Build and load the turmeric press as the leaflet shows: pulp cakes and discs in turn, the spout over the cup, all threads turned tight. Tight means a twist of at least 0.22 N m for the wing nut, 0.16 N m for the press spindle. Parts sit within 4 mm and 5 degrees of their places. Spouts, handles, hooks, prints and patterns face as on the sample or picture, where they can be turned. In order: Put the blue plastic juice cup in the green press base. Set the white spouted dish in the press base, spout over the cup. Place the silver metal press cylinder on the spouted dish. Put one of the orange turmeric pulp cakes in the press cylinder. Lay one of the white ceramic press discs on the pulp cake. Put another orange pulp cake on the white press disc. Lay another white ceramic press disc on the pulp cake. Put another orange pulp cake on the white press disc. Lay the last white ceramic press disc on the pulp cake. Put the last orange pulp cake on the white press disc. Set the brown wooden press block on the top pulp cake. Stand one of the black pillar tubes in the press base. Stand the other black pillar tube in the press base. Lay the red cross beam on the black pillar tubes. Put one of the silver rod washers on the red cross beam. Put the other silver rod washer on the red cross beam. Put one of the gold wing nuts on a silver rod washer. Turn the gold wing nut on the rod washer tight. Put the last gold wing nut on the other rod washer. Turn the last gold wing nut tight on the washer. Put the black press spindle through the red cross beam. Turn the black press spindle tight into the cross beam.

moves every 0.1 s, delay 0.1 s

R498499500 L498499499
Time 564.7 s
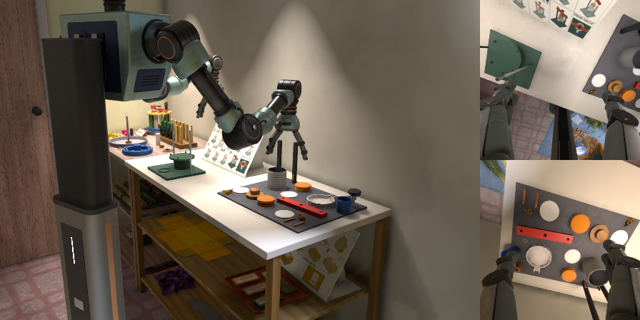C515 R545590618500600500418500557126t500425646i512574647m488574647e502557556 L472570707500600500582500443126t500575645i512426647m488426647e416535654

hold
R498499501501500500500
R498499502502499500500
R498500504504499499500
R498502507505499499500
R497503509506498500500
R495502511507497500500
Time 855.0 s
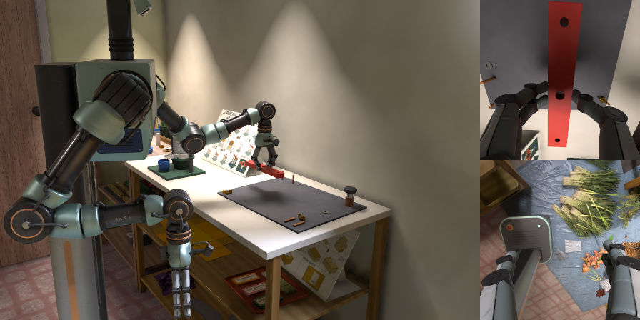C515 R465645474501600494516494402126t500425646i512574647m488574647e386586460 L527614660500600500418500443030t500524645i512477646m488477646e454580638

hold
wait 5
L499497498
hold
hold
hold
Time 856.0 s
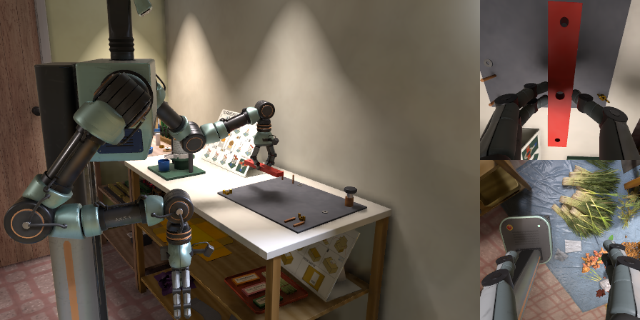C515 R465645474501600494516494402126t500425646i512574647m488574647e386586460 L527614660500600500418500443030t500524645i512477646m488477646e454579638

B500500505
B500500519
B500500537
B500499550
B500499553
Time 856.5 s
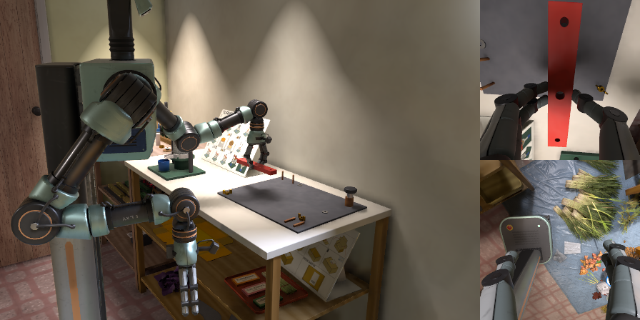C515 R470645479502600494525494403126t500425646i512574647m488574647e393586458 L514614671500600500424500435030t500524645i512477646m488477646e444579642

B501499547
B501500531
hold
hold
hold
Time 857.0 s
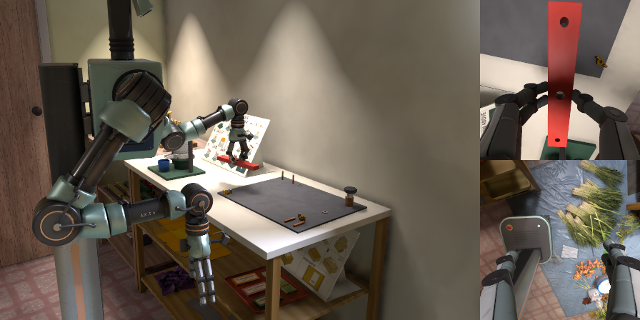C515 R475645486502600494535494406126t500425646i512574647m488574647e401586457 L500614680500600500430500428030t500524645i512477646m488477646e433579645

hold
hold
hold
L498496503
L495493509
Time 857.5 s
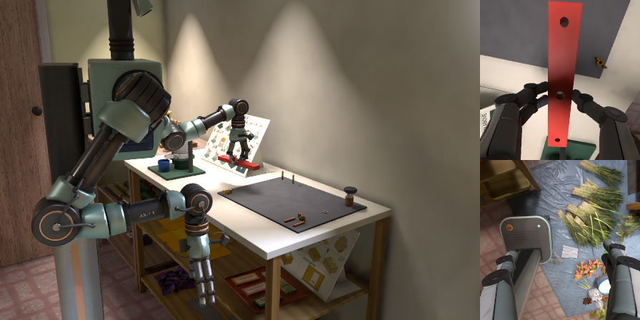C515 R475645485502600494535494406126t500425646i512574647m488574647e401586457 L500614680500600500430500428030t500524645i512477646m488477646e433579645

L491488518500501500500
L487485526500502500500
L483481534500502500500
L480478539500503500500
L478476541
